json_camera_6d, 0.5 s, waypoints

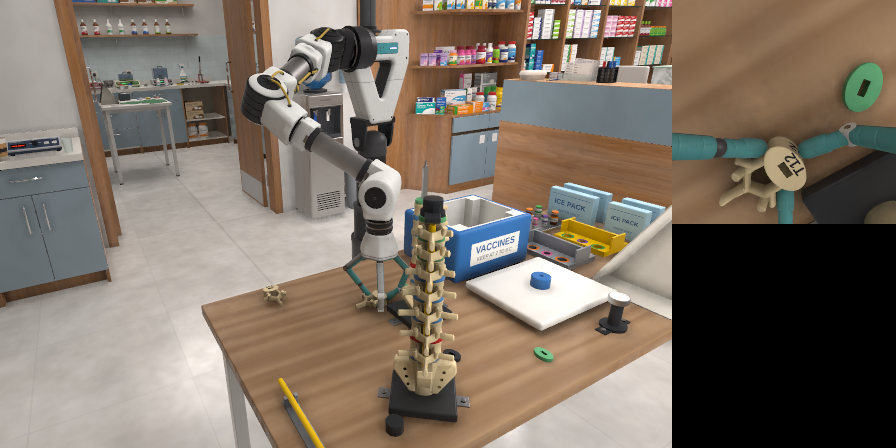R 102 204 1081, 3 93 36, 84 17 -51, 32, tips 0 -23 167, 18 10 167, -20 13 167. Base. Camera 566, -3 -93 -36
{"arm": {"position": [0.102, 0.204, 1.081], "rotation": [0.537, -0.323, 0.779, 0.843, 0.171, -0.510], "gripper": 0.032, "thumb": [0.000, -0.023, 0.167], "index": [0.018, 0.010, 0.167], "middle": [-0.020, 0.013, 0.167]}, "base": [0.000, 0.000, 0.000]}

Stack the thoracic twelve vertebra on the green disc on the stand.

{"arm": {"position": [0.099, 0.106, 1.043], "rotation": [0.383, -0.348, 0.856, 0.923, 0.111, -0.368], "gripper": 0.016, "thumb": [0.000, -0.019, 0.165], "index": [0.015, 0.007, 0.166], "middle": [-0.014, 0.008, 0.164]}, "base": [0.000, 0.000, 0.000]}
